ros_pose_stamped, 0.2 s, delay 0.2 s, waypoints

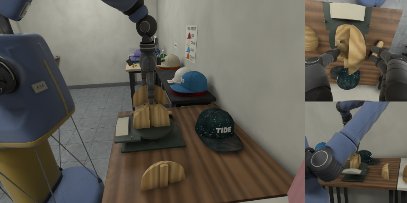R 658 -69 203, 0 1 -100, -19 98 1, 88, tips 0 -57 177, 15 53 179, -15 53 178. Base. Camera 723 -715 469, -7 90 -42, 100 7 -3
pose: {position: {x: 0.6579, y: -0.0687, z: 0.2035}, orientation: {x: 0.093, y: -0.996, z: -0.003, w: 0.001}}
gripper: {position: 0.0881}
thumb: {thumb_x: 0.0000, thumb_y: -0.0574, thumb_z: 0.1767}
index: {index_x: 0.0152, index_y: 0.0532, index_z: 0.1785}
middle: {middle_x: -0.0152, middle_y: 0.0532, middle_z: 0.1784}
base: {forward: 0.0000, left: 0.0000, turn_left: 0.000}

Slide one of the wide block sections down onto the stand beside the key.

pose: {position: {x: 0.6587, y: -0.0771, z: 0.1986}, orientation: {x: 0.093, y: -0.995, z: 0.023, w: -0.003}}
gripper: {position: 0.1215}
thumb: {thumb_x: 0.0000, thumb_y: -0.0728, thumb_z: 0.1766}
index: {index_x: 0.0152, index_y: 0.0710, index_z: 0.1785}
middle: {middle_x: -0.0152, middle_y: 0.0711, middle_z: 0.1783}
base: {forward: -0.0002, left: 0.0000, turn_left: 0.000}
